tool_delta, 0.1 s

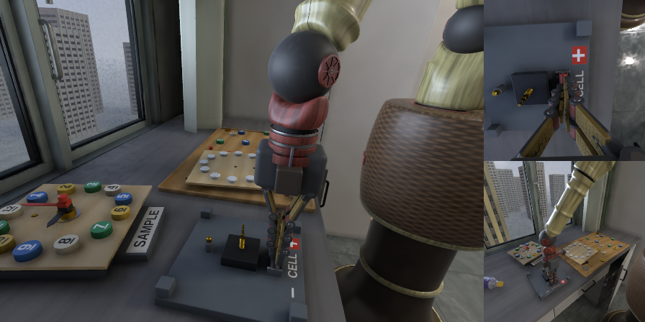R 74 285 313, 0 100 0, 98 0 -19, 0. Base. Camera 334, 2 39 92, 100 -5 0

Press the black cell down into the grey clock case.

R500501479500500500540 B500500500
